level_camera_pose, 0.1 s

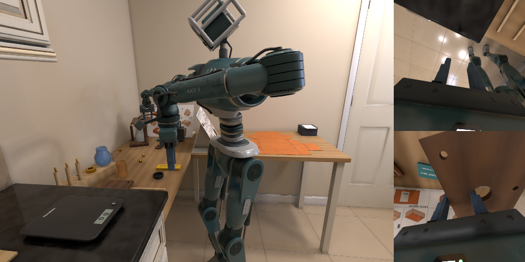R -401 340 1567, -6 97 25, -98 -1 -22, 44. L -86 265 570, 1 100 0, -5 0 100, 37. Base. Camera 536, -1 28 96, 100 3 0
R400585642494597525402499478044 L478566393501600500495500600037 B500500500

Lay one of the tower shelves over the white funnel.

R393586643493597525402499478034 L478566392
